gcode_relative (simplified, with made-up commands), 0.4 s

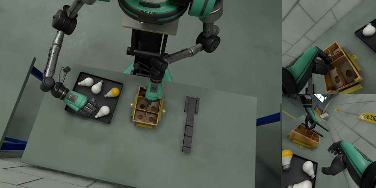R 492 -204 1030, 10 36 -93, 24 89 37, 64, tips 15 7 125, 21 86 126, 4 87 125, -12 87 122, -28 89 109. L 380 67 969, 6 -1 -100, -100 0 -6, 0, tips 16 -39 124, 24 -52 126, 7 -52 125, -10 -43 56, -22 -42 51. Base. Camera 651 85 1941, -28 -6 -96, -20 98 -1

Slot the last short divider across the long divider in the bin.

T1 G91 G1 X0.0 Y0.0 Z0.0 A0.0 B0.0 C0.0 S64.2
T2 G91 G1 X0.1 Y0.4 Z-9.6 A-0.1 B0.0 C0.6 S0.0
